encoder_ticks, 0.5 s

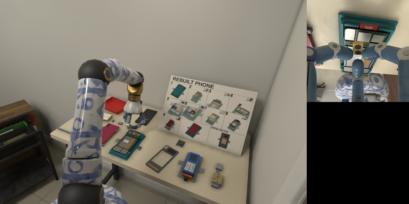R joints -18 38 -19 84 14 75 116, 517 54 875, -27 2 -96, -49 -86 12, 12, tips 0 -16 133, 13 8 133, -8 5 130. Torso joints 448. Base. Camera -183 -260 1479, 83 24 -51, 29 -96 2
1841,2485,1827,3009,2207,2905,3369,12,0,-16,133,13,8,133,-8,5,130,448,0,0,2048

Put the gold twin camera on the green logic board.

1832,2508,1834,3017,2221,2872,3383,0,0,-13,130,10,3,130,-9,5,130,448,0,0,2048
